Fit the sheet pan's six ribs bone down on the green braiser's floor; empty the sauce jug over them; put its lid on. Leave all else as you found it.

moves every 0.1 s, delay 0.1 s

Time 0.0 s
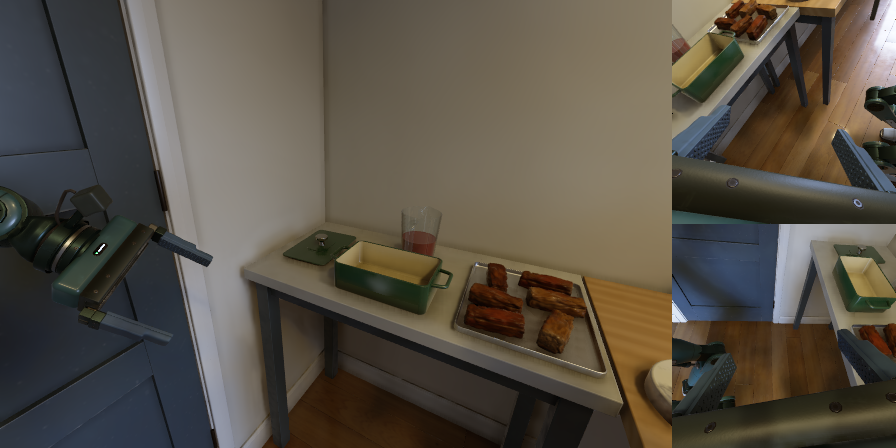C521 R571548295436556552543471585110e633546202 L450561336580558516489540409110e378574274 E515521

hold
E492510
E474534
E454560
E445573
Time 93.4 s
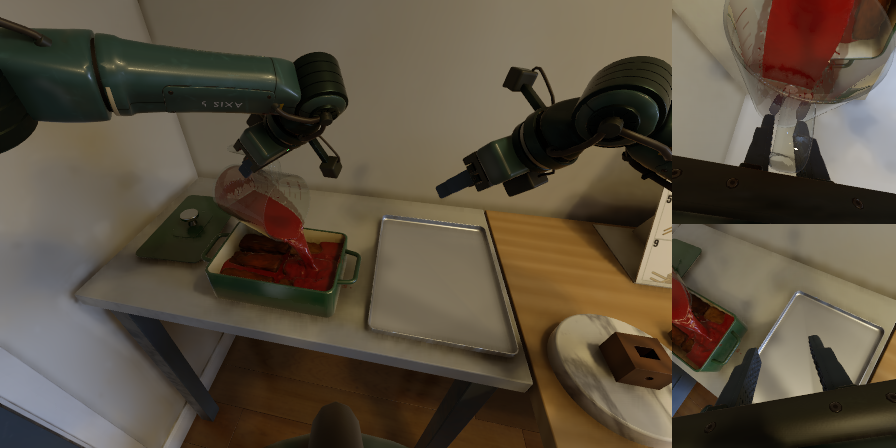C540 R546566351467576556586500551053e620552279 L462566363440568542444502417022e431514305 E500540

L507495494506499509500e520486497
L509493493506500509500e520488497
L509493492506500509500e520489496
L508495493505500508500e520490496
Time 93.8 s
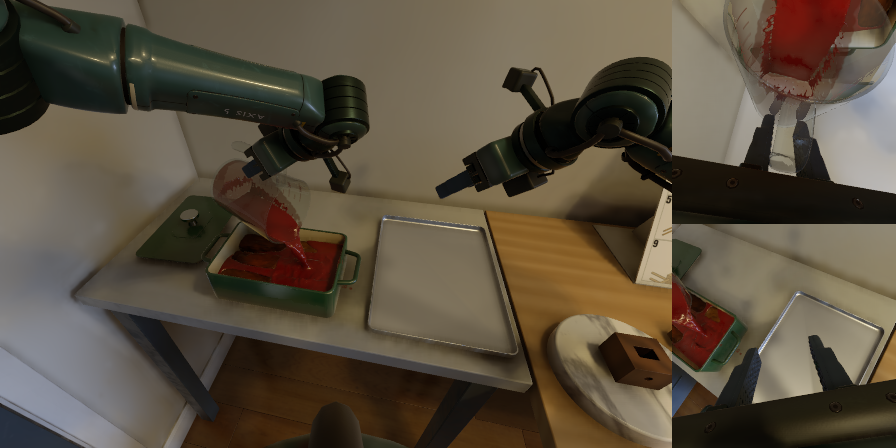C540 R546566351467576556586500551053e620552279 L465564361433558546444502417022e437510304 E500540

L506495495504500506500e517491496
L503497497503500503500
L501498499
L500499500500500501500
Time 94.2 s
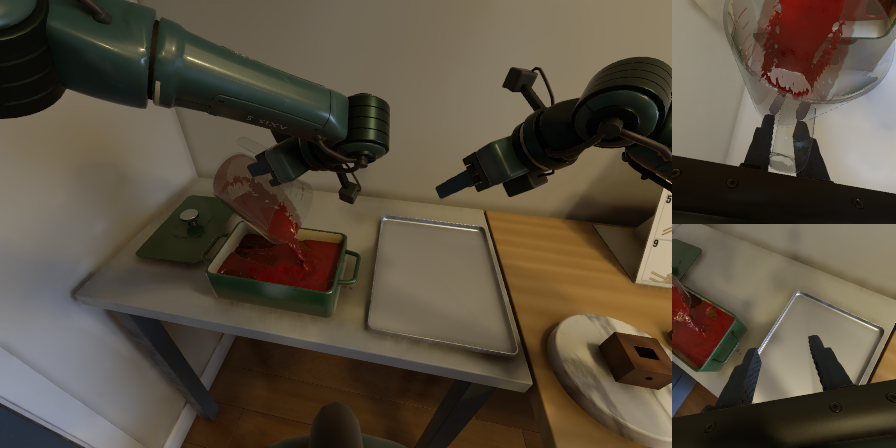C540 R546566351467576556586500551053e620552279 L467562359428548550444502417022e443506303 E500540

hold
hold
hold
hold
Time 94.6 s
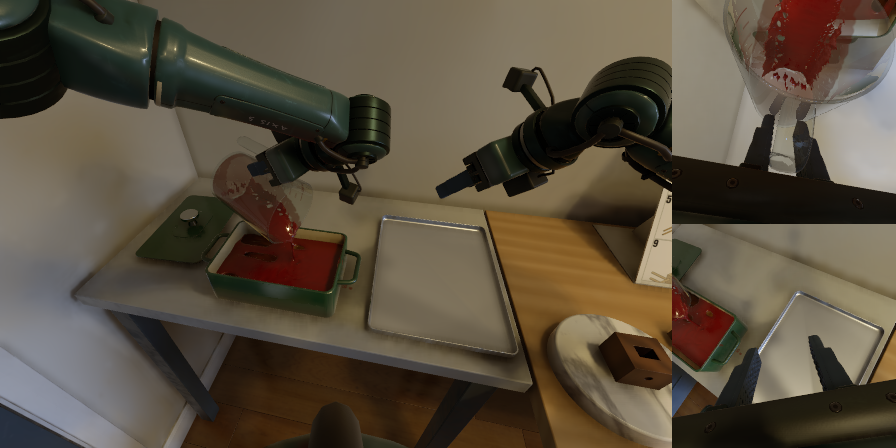C540 R546566351467576556586500551053e620552279 L467562359428548550444502417022e444507303 E500540

hold
hold
hold
hold
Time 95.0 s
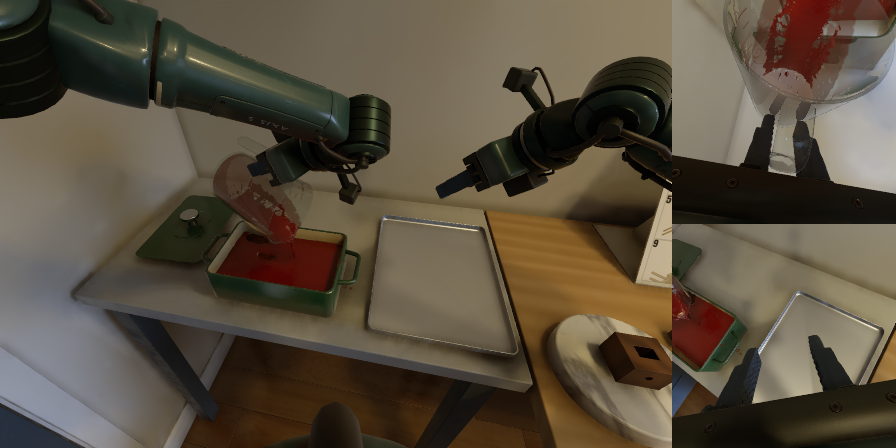C540 R546566351467576556586500551053e620552279 L467562359428548550444501417022e444507303 E500540

hold
hold
hold
hold
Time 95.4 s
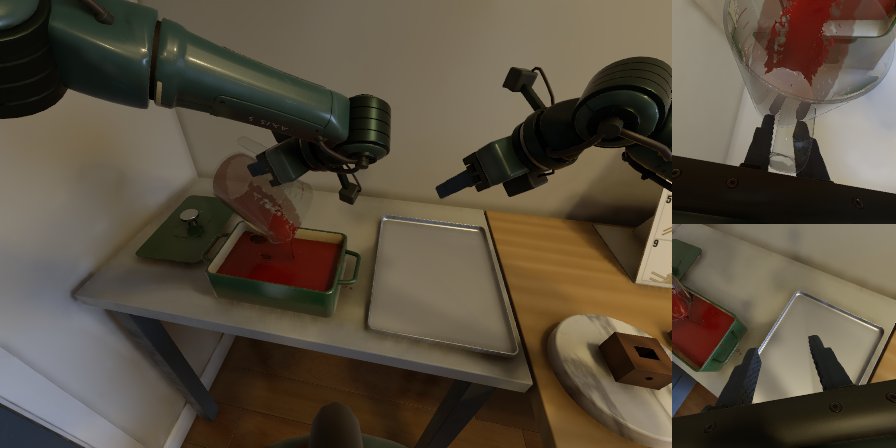C540 R546566351467576556586500551053e620552279 L467562359428548550444501417022e444507303 E500540

hold
hold
hold
hold
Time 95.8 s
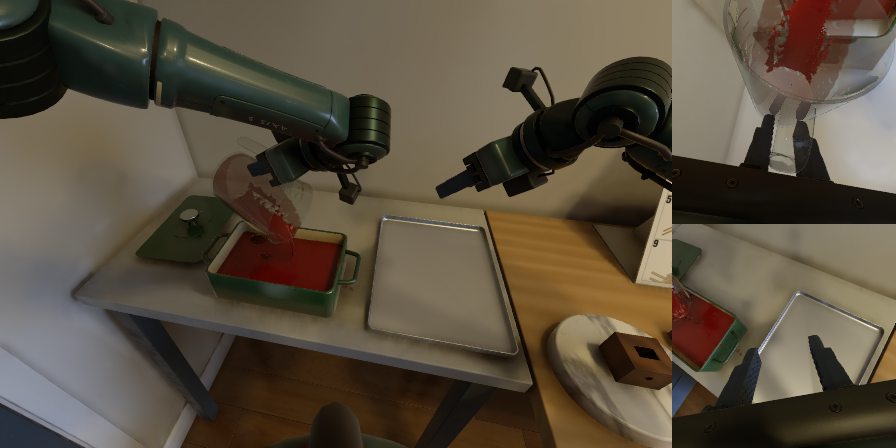C540 R546566351467576556586500551053e620552279 L467562359428548550444502417022e444507303 E500540

hold
hold
hold
hold
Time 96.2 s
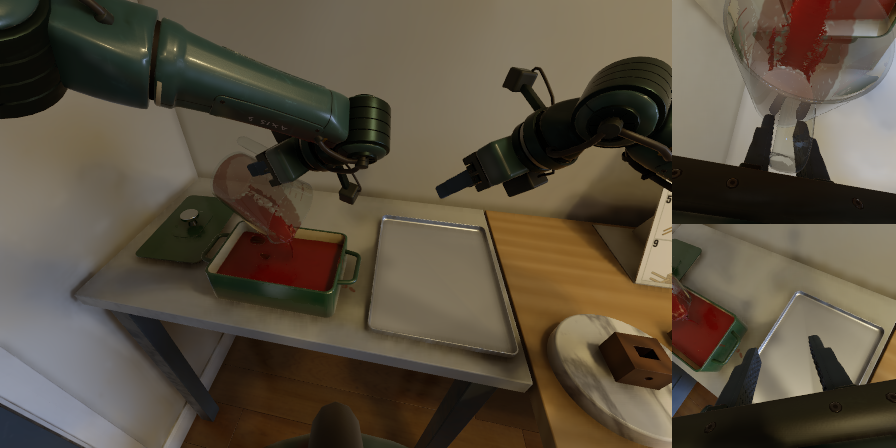C540 R546566351467576556586500551053e620552279 L467562359428548550444502417022e444507303 E500540

hold
hold
hold
hold
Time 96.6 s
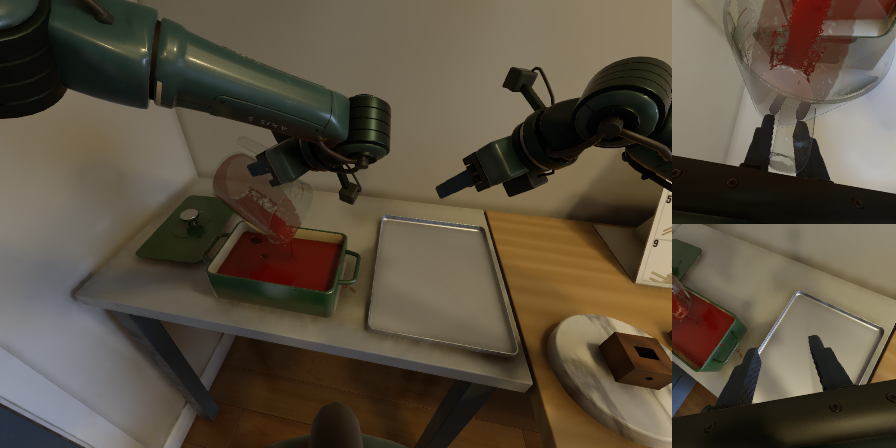C540 R546566351467576556586500551053e620552279 L467562359428548550444502417022e444507303 E500540

hold
hold
hold
hold
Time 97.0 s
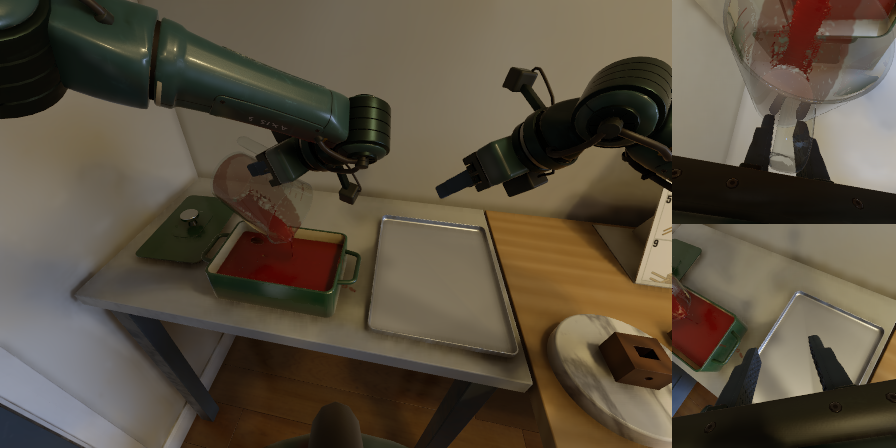C540 R546566351467576556586500551053e620552279 L467562359428548550444502417022e444507303 E500540

hold
hold
hold
hold
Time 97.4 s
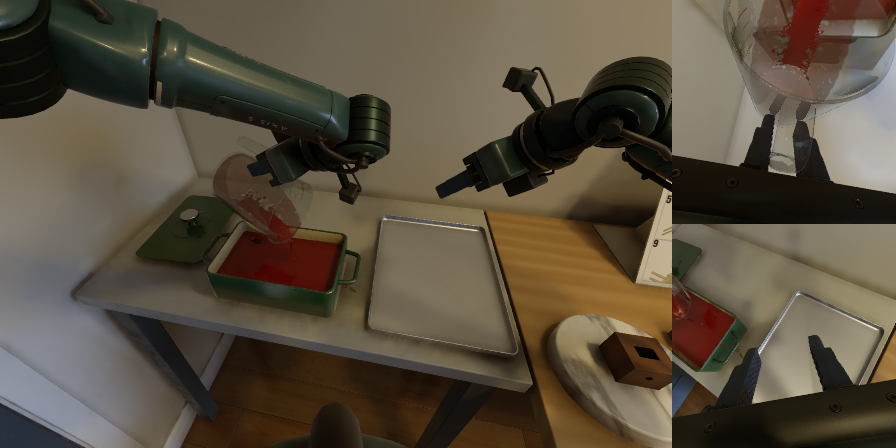C540 R546566351467576556586500551053e620552279 L467562359428548550444502417022e444507303 E500540

hold
hold
hold
hold
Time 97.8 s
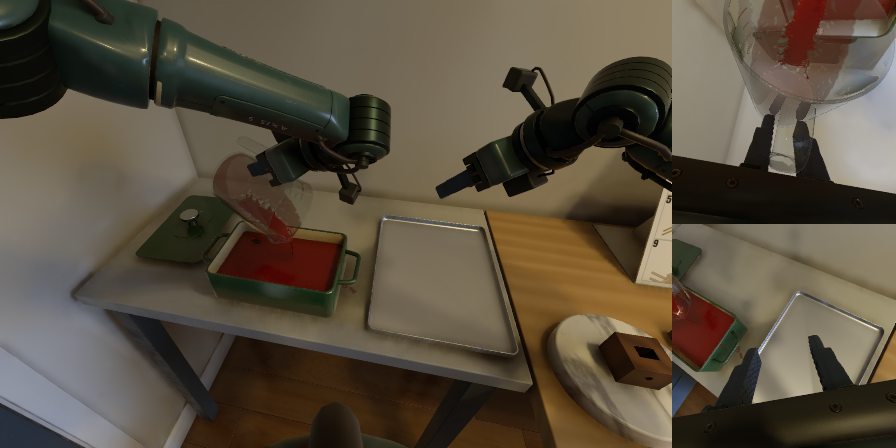C540 R546566351467576556586500551053e620552279 L467562359428548550444502417022e444507303 E500540

hold
hold
hold
hold
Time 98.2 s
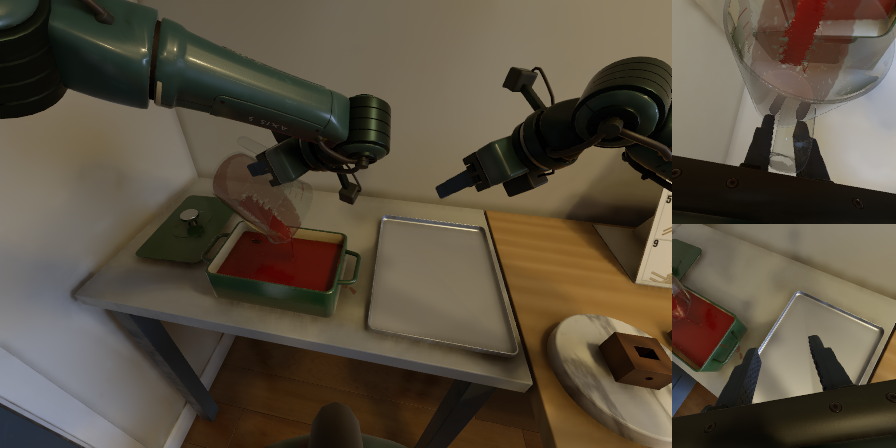C540 R546566351467576556586500551053e620552279 L467562359428548550444502417022e444507303 E500540

hold
hold
hold
hold
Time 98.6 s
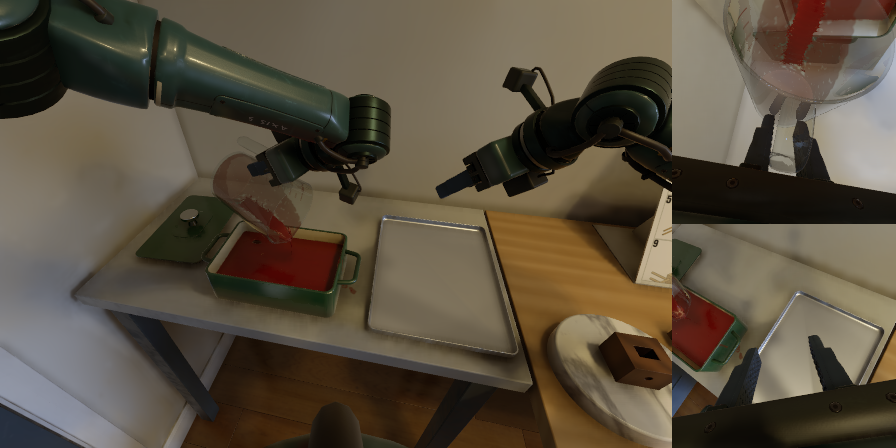C540 R546566351467576556586500551053e620552279 L467562359428548550444502417022e444507303 E500540

hold
hold
hold
hold
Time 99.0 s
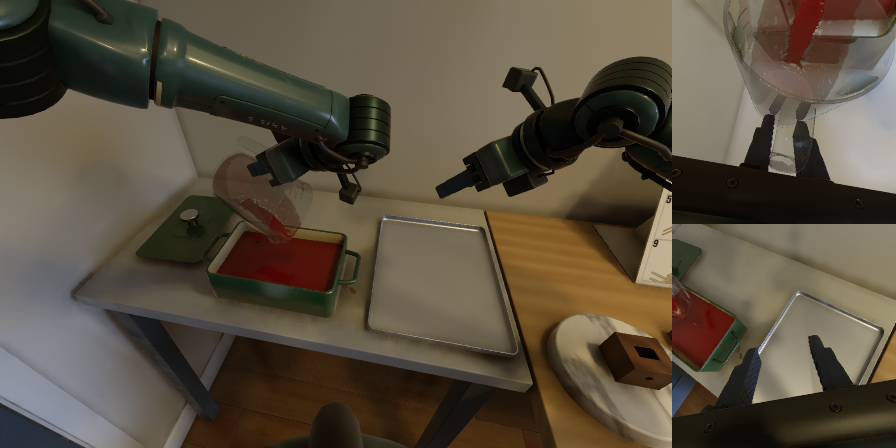C540 R546566351467576556586500551053e620552279 L467562359428548550444502417022e444507303 E500540

hold
hold
hold
hold
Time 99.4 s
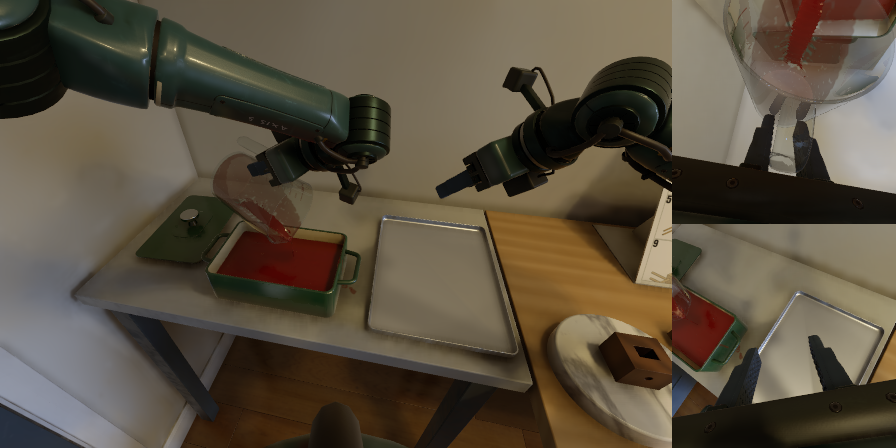C540 R546566351467576556586500551053e620552279 L467562359428548550444502417022e444507303 E500540

hold
hold
hold
hold
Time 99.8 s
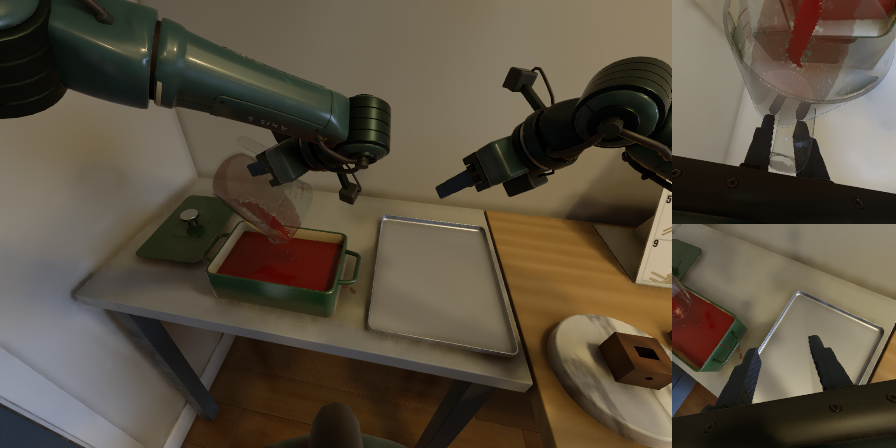C540 R546566351467576556586500551053e620552279 L467562359428548550444502417022e444507303 E500540

hold
hold
hold
hold
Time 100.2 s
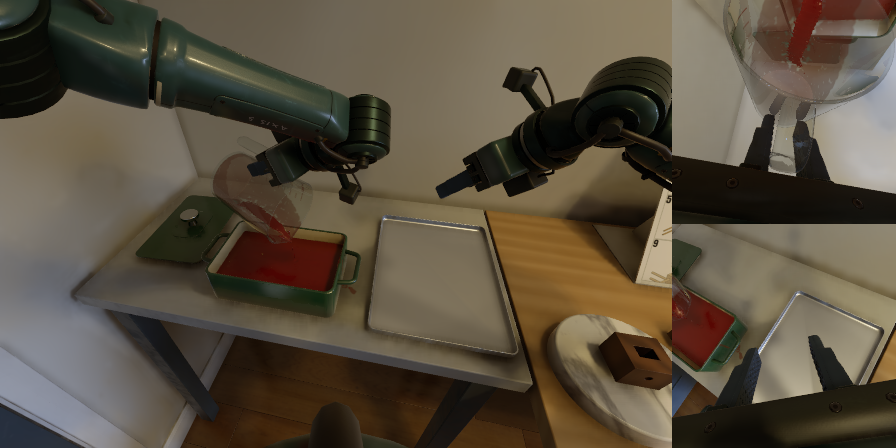C540 R546566351467576556586500551053e620552279 L467562359428548550444502417022e444507303 E500540

hold
hold
hold
hold
